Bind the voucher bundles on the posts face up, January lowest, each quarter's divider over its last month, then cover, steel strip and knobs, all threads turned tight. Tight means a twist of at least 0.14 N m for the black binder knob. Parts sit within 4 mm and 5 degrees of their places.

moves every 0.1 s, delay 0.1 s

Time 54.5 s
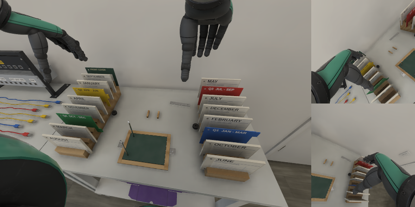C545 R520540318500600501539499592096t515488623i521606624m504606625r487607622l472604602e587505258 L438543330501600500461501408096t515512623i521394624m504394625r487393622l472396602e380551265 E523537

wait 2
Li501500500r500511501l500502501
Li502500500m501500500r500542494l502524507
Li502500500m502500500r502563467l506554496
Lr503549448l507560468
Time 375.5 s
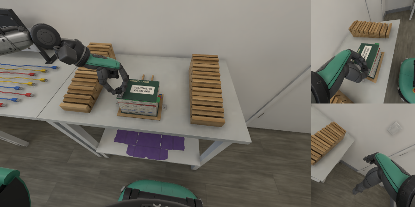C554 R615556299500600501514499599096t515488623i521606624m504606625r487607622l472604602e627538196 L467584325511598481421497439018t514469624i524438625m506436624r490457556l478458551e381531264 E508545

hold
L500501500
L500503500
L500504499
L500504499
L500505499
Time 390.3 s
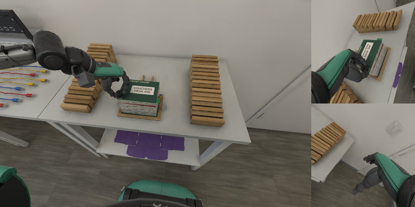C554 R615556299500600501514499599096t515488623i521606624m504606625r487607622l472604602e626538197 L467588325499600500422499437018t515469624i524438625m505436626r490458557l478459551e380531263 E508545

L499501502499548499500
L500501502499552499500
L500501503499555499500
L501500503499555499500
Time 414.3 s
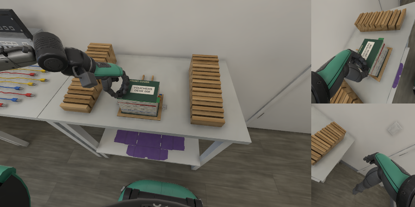C554 R615556299500600501514499599096t515488623i521606624m504606625r487607622l472604602e627538197 L467588325500600500425499433017t516469624i524437625m505437625r490457556l478458551e380531262 E508545

L501501501500546500500
L500501501499551500500
L501500501499554500500
L501500501499555500500e527496539
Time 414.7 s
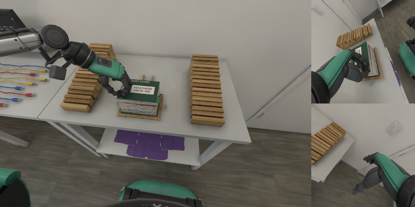C554 R615556299500600501514499599096t515488623i521606624m504606625r487607622l472604602e627538197 L467588326500600500400500493016t516469624i524437625m505438625r490457556l478458551e384530270 E508545

L501500501499555500500
L501500501499555500500t499470487m501513494e536496539
L501500501499555500500
L501500501500555501500e539495532
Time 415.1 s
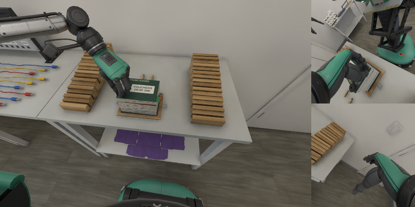C554 R615555299500600501514499599096t515488623i521606624m504606625r487607622l472604602e627538197 L467588325501600500424500565017t516469624i524437625m506438625r490457556l478458551e395528285 E508545

L502500501500555501500e540492528
L502499501500555501500
L501499500500555501500t499485495i498508498m499507497e533493518
L501499500500555502500t500501500i500501500m500501500
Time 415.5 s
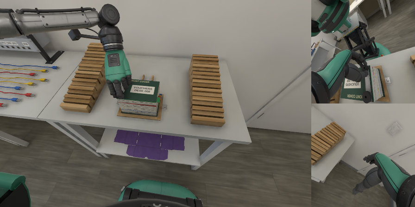C554 R615556299500600501514499599096t515488623i521606624m504606625r487607622l472604602e627538197 L468588326502600500491500600017t516468624i524437625m507437625r490457556l478458551e410526296 E508545

L501499500500556502500t499501500i500500499m500499500e524491510
L500499500500555502500t497502500i500500499m501498500e519483505
L499500500500495500500t498502500i500501499m501497500e498500499
Lt499503500i500499500m500497500e492508498
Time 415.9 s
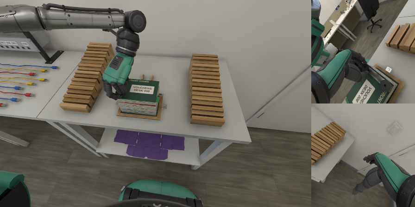C554 R615556299500600501514499599096t515488623i521606624m504606625r487607622l472604602e626538197 L468588325501600499564500577021t516470624i525433625m506435626r490457556l478458551e419522300 E508545

Lt500504500i499499500m500497500
L500499501
Lt500502500r500501501l500501501
Li500501500r500501502
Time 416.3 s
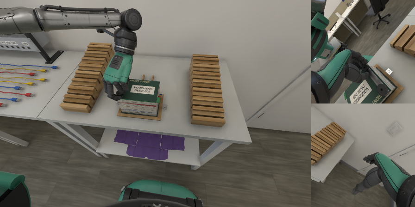C554 R615556299500600501514499599096t515488623i521606624m504606625r487607622l472604602e627538196 L469589325502600499544500590028t516474624i524432625m507432626r490457556l478458551e418524299 E508545

Li500501500l500501501
Lr500501502l500500501
Ll501500501
Lr500500502l501500501
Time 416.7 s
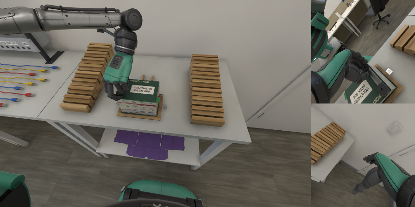C554 R615556299500600501514499599096t515488623i521606624m504606625r487607622l472604602e627538197 L469588325502600499544500590028t515475624i524432626m507432626r490458558l478459552e418524299 E508545

Lr500500502l500500502
hold
hold
L498500500500497500500l501501501
L497499500500493500500
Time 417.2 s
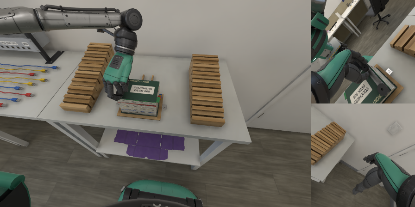C554 R615556299500600501514499599096t515488623i521606624m504606625r487607622l472604602e627538197 L468588325502600500544500590028t515475624i524432626m507432626r490459560l478459554e418524299 E508545

L498499500500484500500r500500501
L499500500500474500500r500500502l500501502
L499500500500466500500r500501503l500501503
L499500500500462500500r500501503l500501504e481501490
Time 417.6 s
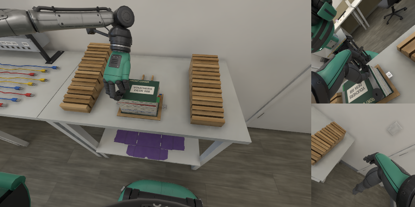C554 R615556299500600501514499599096t515488623i521606624m504606625r487607622l472604602e626538197 L468588325501600500517500599028t515475624i524432626m507432626r491459562l478461556e414526298 E508545

L499500500499472500500m499500500l500500502
Lr500500502l501500501
L500500500500498500500
Lt500499500i500502500m500502500l500500501
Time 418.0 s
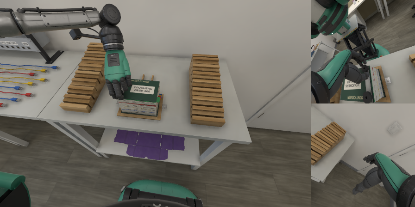C554 R615556299500600501514499599096t515488623i521606624m504606625r487607622l472604602e627538197 L467588325501600499485501599028t515475624i524432626m506432626r491460565l479461559e409526295 E508545

Lt500496500i500505500m500506500
Li500505500
Lt499496500i500501500m500503500
Lt499499500m500500499
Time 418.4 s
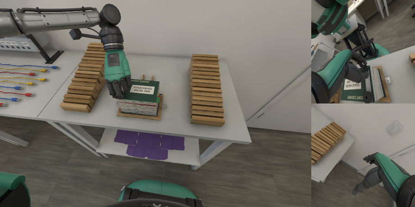C554 R615556299500600501514499599096t515488623i521606624m504606625r487607622l472604602e627538197 L467588325501600499485501599022t515472624i524435626m506435626r491460566l478461560e409526295 E508545

Lt501491497i499506498m500506497l501500499
Lt502480493i498513496m500512495r499500497l501500497
L500499500t503471489i497518494m499517493
Lt503473489r500500497l501500497
Lt503473489i497515495r500500497l501500497
hold
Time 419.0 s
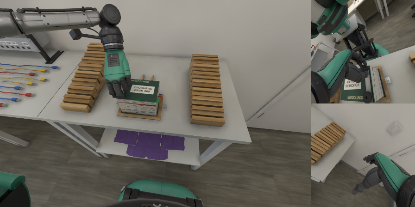C554 R615556299500600501514499599096t515488623i521606624m504606625r487607622l472604602e627538197 L467588325501600499486501599017t515469624i524437625m505437625r490460563l479461557e409526295 E508545

Lt503473489r500500497l500500498
hold
Li498516494r500499497l500499498
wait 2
Lr500499499l500499499
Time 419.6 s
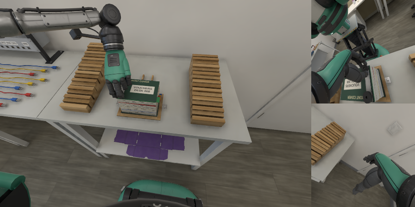C554 R615556299500600501514499599096t515488623i521606624m504606625r487607622l472604602e627538197 L467588326501600500486501599017t515469624i525437625m505437625r490459557l479460552e409526295 E508545

hold
hold
Lm501514494r499499499l500499499
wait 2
L501499500500506500500
L501499499500512500500
L501499499500515500500
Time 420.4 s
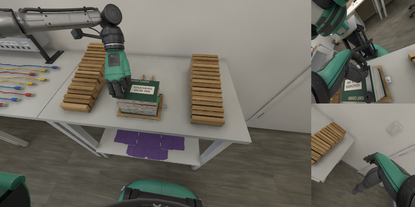C554 R615556299500600501514499599096t515488623i521606624m504606625r487607622l472604602e627538197 L468588326501600499491501600017t516469624i525437625m506437625r490458556l478458551e410526296 E508545

L500499500500516500500
L500498500500516500500
L500498500500516500500
L500499500500516500500e508494503
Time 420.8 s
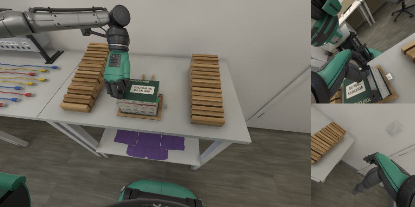C554 R615556299500600501514499599096t515488623i521606624m504606625r487607622l472604602e626538197 L468588325502600499514500599016t519469624i524437625m506439625r490458556l478458551e413526297 E508545

L499499500501515500500t497473489m500512494r500499500
L499498500501509500500
Lt494473489i497517494m500511495
L499498500500501500500
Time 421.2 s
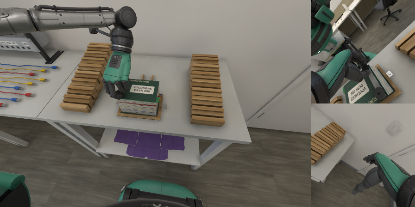C554 R615556299500600501514499599096t515488623i521606624m504606625r487607622l472604602e626538197 L468588325502600500529500596016t521469624i524436625m506439625r490457556l478458551e415525298 E508545

hold
L499498500500501500500
L500499500500505500500t493473489
L500499499500509500500
L501498499500511500500
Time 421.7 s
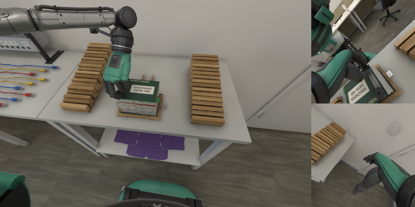C554 R615556299500600501514499599096t515488623i521606624m504606625r487607622l472604602e626538197 L468588325502600500532500595016t521469624i524436625m506439625r490457556l478458551e416525299 E508545

L501498500500511500500t492473489m500510495
L500498500500508500500
hold
Lt491473489
